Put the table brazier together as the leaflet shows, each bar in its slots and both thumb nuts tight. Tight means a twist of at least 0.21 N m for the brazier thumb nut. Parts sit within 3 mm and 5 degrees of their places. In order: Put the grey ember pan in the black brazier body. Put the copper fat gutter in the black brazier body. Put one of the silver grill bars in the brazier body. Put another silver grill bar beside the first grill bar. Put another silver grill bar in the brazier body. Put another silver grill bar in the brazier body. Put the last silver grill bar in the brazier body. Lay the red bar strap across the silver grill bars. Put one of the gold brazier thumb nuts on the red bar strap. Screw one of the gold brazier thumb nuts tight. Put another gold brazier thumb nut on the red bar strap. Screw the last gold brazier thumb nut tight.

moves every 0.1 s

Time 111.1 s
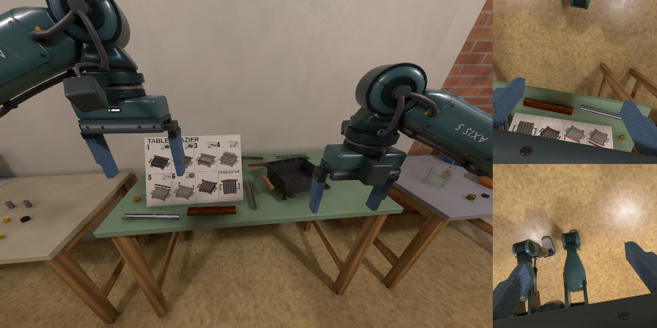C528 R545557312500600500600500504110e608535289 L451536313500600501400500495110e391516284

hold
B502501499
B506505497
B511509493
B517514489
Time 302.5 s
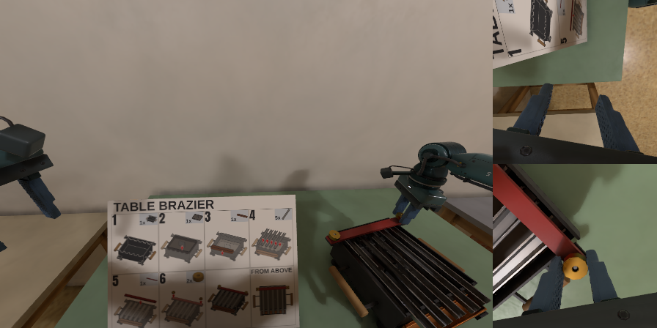C528 R617596341499600500533500594027e624538266 L415548292500600500477501403050e365525246

R502499502500552500500
R502499501500549500500
R502499501500531500500
R502499500500511500500
hold
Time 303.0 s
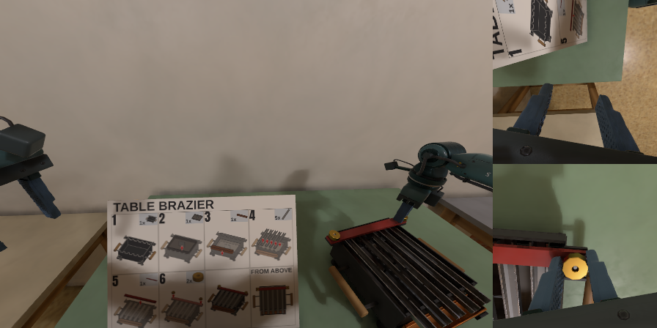C528 R617596341500600501584500554027e624539266 L415548292500600500477501403050e365525246

hold
R502499500500478499514
R502499500500456499508e499497502
R501500500500448500500
R500500500500448500500
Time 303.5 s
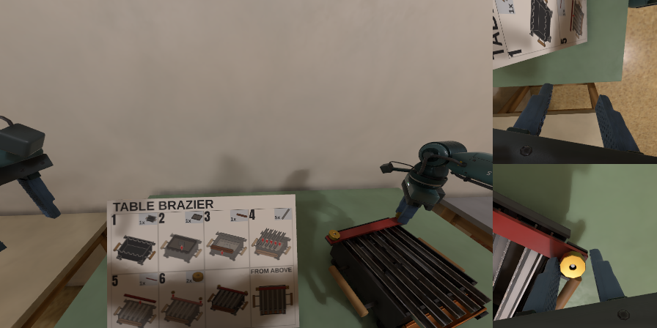C528 R617596341500600501547499588035e624538266 L415548291500600500477500403050e365525246

R500500500500448499500
R500500500500447499500
R499500500500447500500
R500500500500448500500e500498499
R500500500501448500500
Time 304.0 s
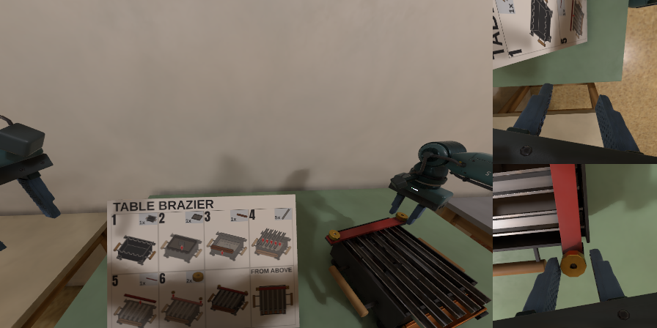C528 R617596341500600500453500588035e624538266 L415548292500600500477501403050e365525246

R500500500501447499500
R500501500500447499500
R500500500500448500500
R500500500500448500500
R500500500501448499500e500498499
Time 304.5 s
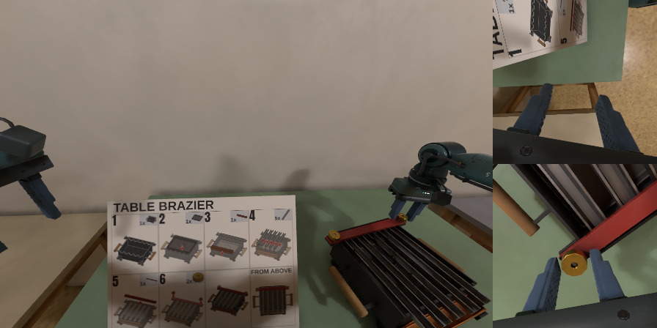C528 R617596341500600500401500510035e624539266 L415548291500600500477501403050e365525246

R500500500501448499500
R500499500500448500500
R500500500500448500500
R500501500500447499500
R500500500500447499500
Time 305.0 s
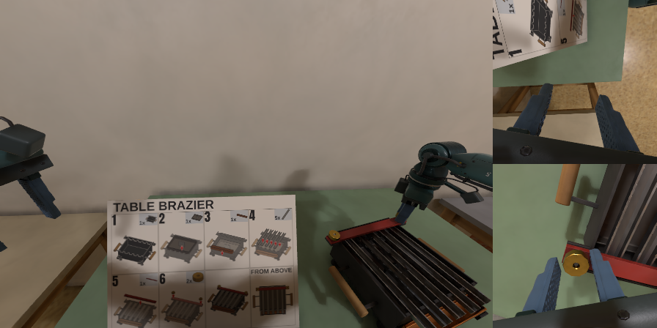C528 R617596341500600501436501423035e624539266 L415548292500600500477501403050e365525246

R500500500500448500500e499497501
R500500500500448500500
R500499500501448500500
R500500500500447499500
R500500500500447499500
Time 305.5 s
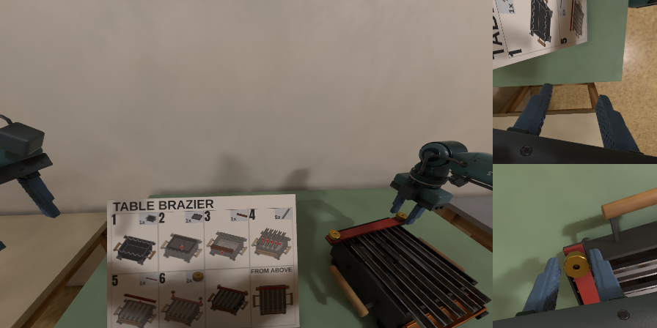C528 R617595341500600501528501404035e624538266 L415548292500600500477501403050e365525246

R500500500500448500500
R500500500500448500500
R500500500500448499500e500499499
R500500500500455499482
R500500500500491500500
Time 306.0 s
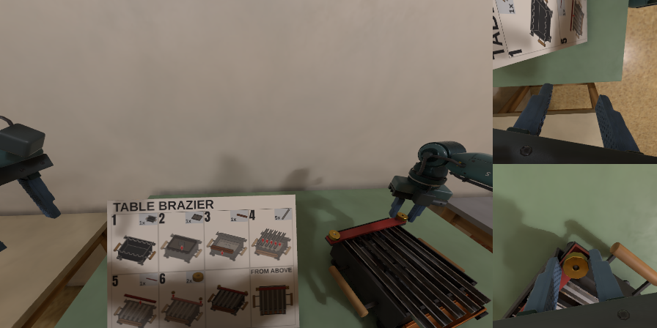C528 R617596341500600500594500465029e624539266 L415548292500600501477501403050e365525246

R500501500500530501500
R500501500500549501500
R500500501500552501500e500498499
R500500501500552501500
R499500501500553501500
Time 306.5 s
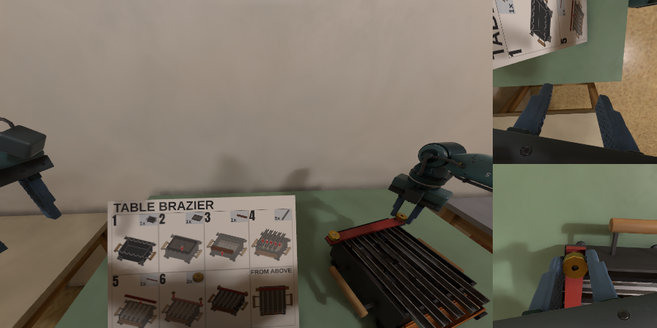C528 R618596341500600500543500410027e624539266 L415548292500600501477501403050e365526246

R499500501500553500500
R499500501500552500500
R499500502500552501500
R499500502501553501500e499496501
R499500502501553501500
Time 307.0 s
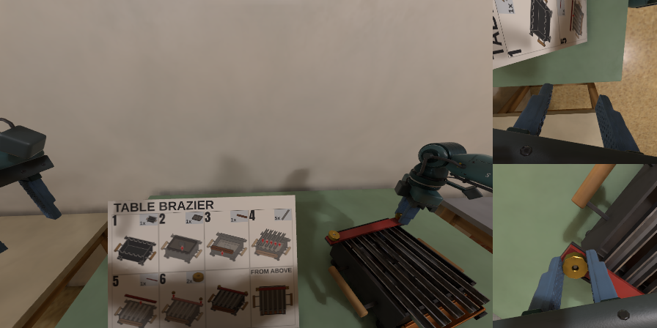C528 R618596340500600500448500414027e624539266 L415548292500600501477501403050e365525246

R499500503501552500500
R499500503500552500500
R500500503501552501500
R500500503501552501500
R500500503501553501500
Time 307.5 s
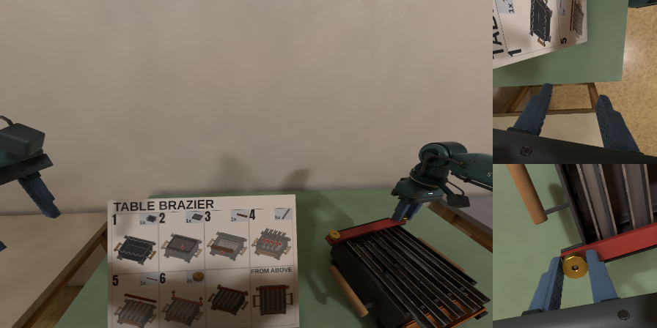C528 R617596340500600500400500494027e624539266 L415548292500600501477501403050e365525246

R500500504501553500500
R501500504501553500500e499497502
R501500503501552500500e500496500
R501500503501552500500
R501500503501552501500
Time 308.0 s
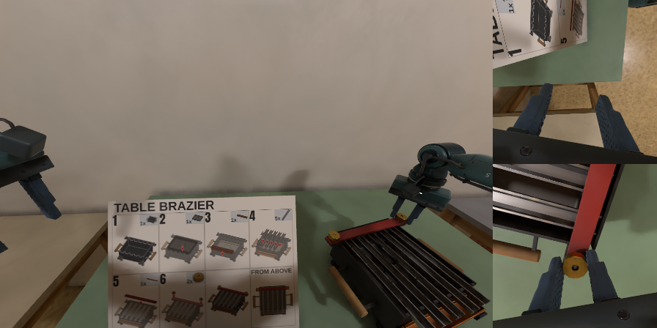C528 R617597340500600500440500580027e624539266 L415549292500600501477501403050e365526246

R502500503501553501500
R502500503501553500500
R502500502500553500500
R502500502500553500500
R502500502500552500500e499496500
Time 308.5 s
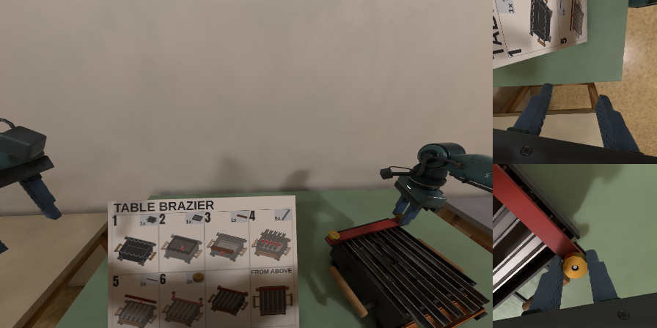C528 R617597341500600500533500594027e624539266 L415549292500600500477501403050e365526246

R502500502500552500500
R502500501500545500514
R502500501500509500508
R501500500500471500500
R499500500500451500500
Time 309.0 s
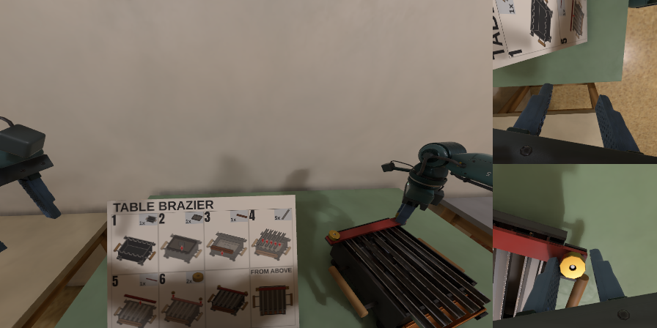C528 R617596341500600501563500577035e624538266 L415548291500600500477501403050e365525246

R499500500500447499500
R500500500500447499500
R500500500500448500500
R500500500501448500500e500498500
R500500500501447499500
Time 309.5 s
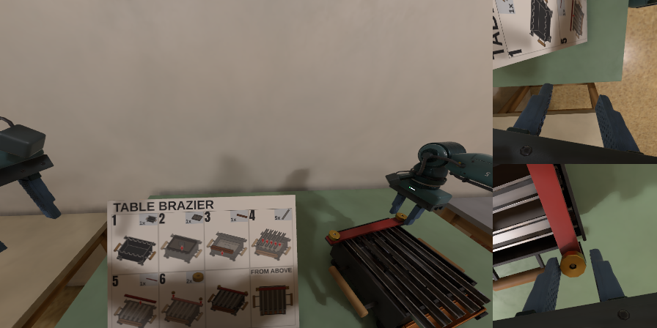C528 R617596341500600500471500596035e624538266 L415548291500600500477501403050e365525246

R500499500500447499500
R500500500500448500500
R500500500500448500500
R501500500500448499500
R500500500501448499500
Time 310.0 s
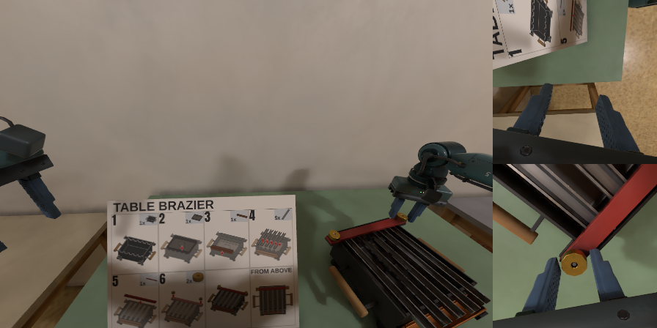C528 R617596341500600500404500529035e624539266 L415548292500600500477501403050e365525246

R500500500501447500500e500497499
R500500500500447500500
R500500500500448499500
R500500500500448499500
R500500500500448500500
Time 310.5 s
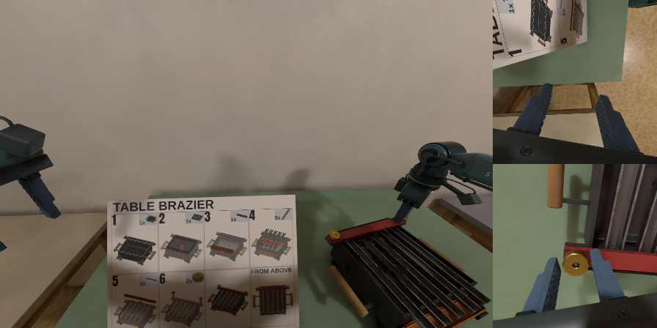C528 R617596341500600501422501437035e624538266 L415548291500600500477501403050e365525246

R500500500500447500500
R500500500500447500500
R500500500500448499500e500499499
R500500500501451499500
R500500500500469500500
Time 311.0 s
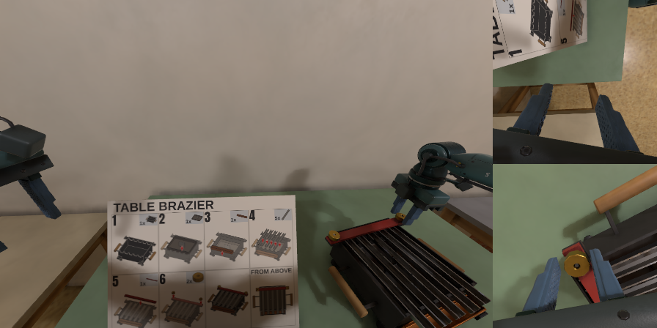C528 R617596341500600501507501400035e624539266 L415548292500600501477501403050e365525246

R500501500500489500500
R500500500
hold
hold
hold
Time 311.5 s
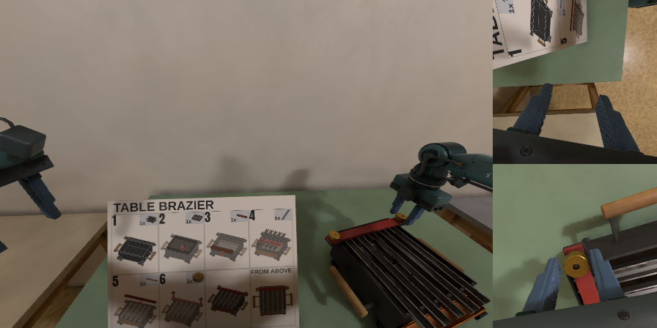C528 R617596341500600501517501401035e624539266 L415548291500600500477501403050e365525246

R500500500500522500482
R500500500500544501500
R500500500499552501500e499497500
R499500502500552501500
R499500502500552500500
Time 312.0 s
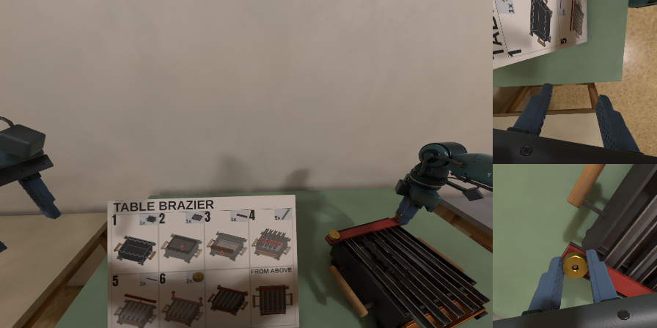C528 R617596340500600500441500419027e624538266 L415548292500600501477501403050e365525246

R499500502500552500500
R500500503500553501500
R500500503501553501500
R500500503501552500500
R500500503501552500500e499497502
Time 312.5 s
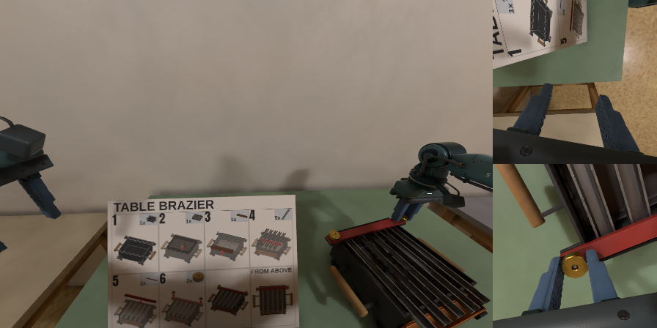C528 R617596340500600500400500504027e624539266 L415548292500600501477501403050e365525246

R500500503501553500500
R500500501500553500500
R500500500500552501500
R499500500500550501500
R500500500500491500500
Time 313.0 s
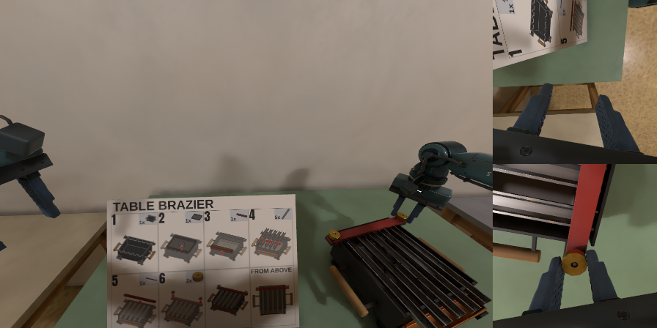C528 R617596341501600500437500578027e624538266 L415548292500600501477501403050e365525246

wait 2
R500500500500500500500
hold
R500500500500501500500
R500500500500503500500
R500500500500505500500
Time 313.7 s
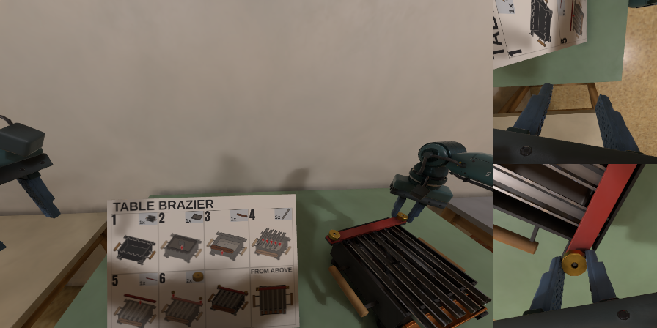C528 R617596341501600500421500561026e624539266 L415548291500600500477501403050e365525246

R500500500500505500500
hold
hold
R500500500500501500517
hold
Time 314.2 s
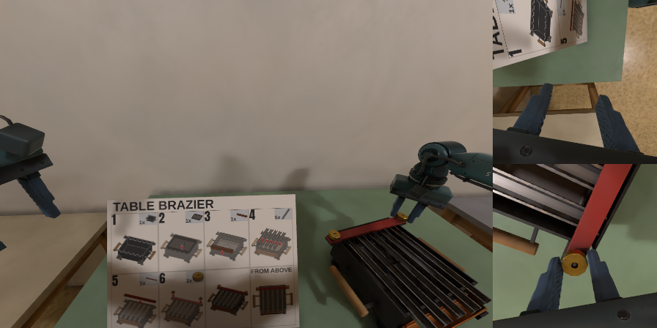C528 R617596341501600500422500563034e624539266 L415548291500600500477501403050e365525246

hold
hold
R500499500
R500493500
R500484500500500500508
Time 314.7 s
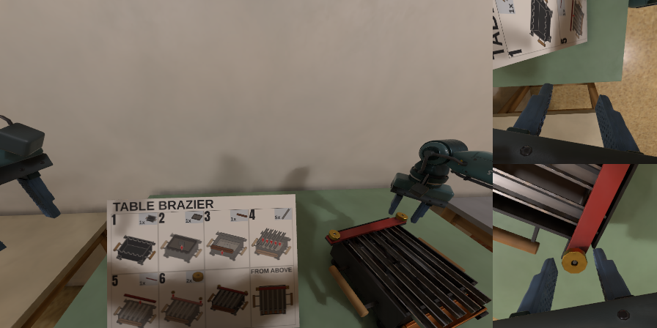C528 R617594341501600500423500564043e624538266 L415548291500600500477501403050e365525246

R499474498
R496465494
R491461485
R486462475
R482467468
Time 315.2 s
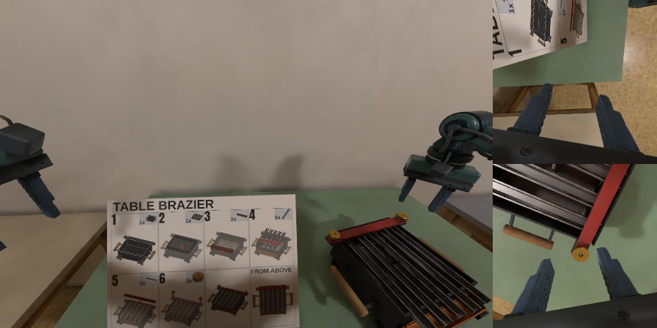C528 R613575333501600501423500564051e625536262 L415548292500600500477501403050e365525246

R479471464
R477473462
R478474463
R479476465499500500500
R481478468
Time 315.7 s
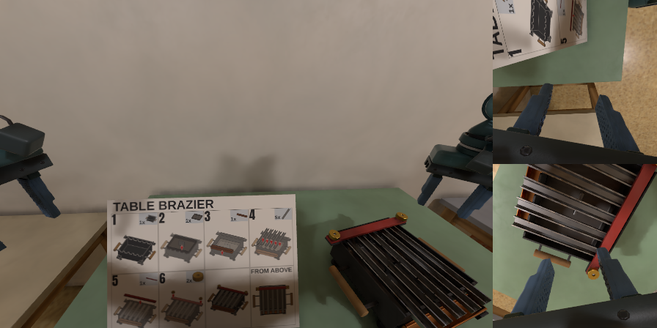C528 R601561314501600501423500564051e628536252 L415548292500600500477500403050e365525246

R486484476e501497492
R491491485e500495493
R493495490e500495495
R494497490e500497495
R494502490e501500494
